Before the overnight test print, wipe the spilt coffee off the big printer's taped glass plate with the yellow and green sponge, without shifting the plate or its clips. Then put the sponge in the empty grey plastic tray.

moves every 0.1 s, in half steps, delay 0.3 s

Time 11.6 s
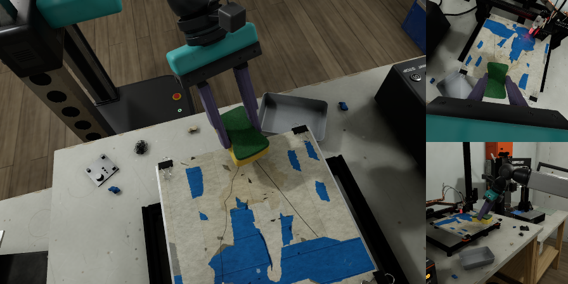C559 R501609319523587456411500454048e470554370

R565502586502462499500
R563506580500464500500
R557514570500466500500
R545538541502474499500
R532562510502486499500
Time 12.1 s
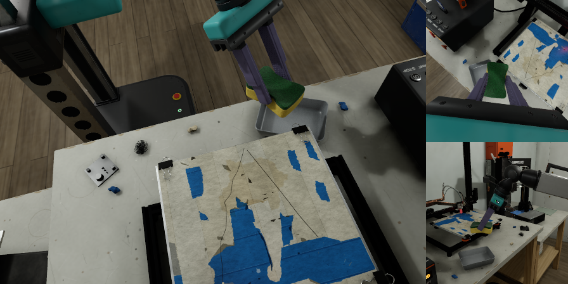C559 R518609343537587466432500426048e476554385

R520572486
R511570475
R505554478
R503534485
R500516494
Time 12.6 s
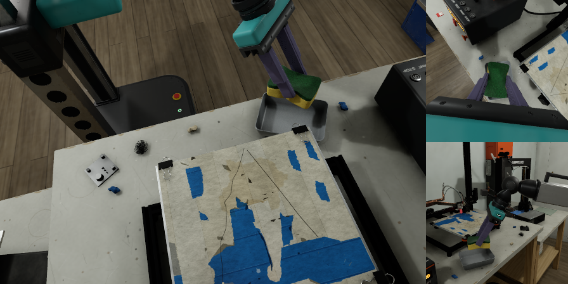C559 R529621351542587474448500415048e482564387

hold
R500500500
hold
hold
R500500500500496500500
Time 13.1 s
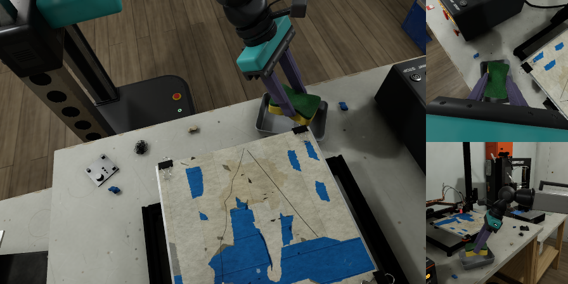C559 R530630348543587474448500415048e482572384

R500500500500492500500
R500504497500484500500
R500506497500478500500
R499506496500472500500
R500508497500472500500
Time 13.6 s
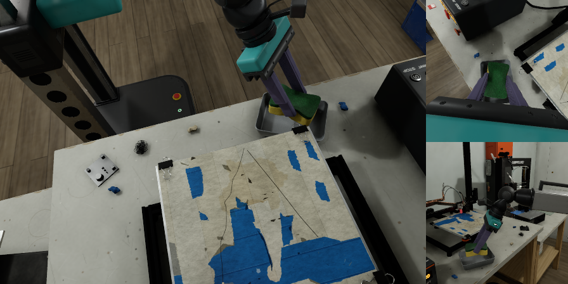C559 R530630348543587475450500413048e482572383

R502516499500480500500
R499526498500488500500
R499536498
R500540500
R500534500
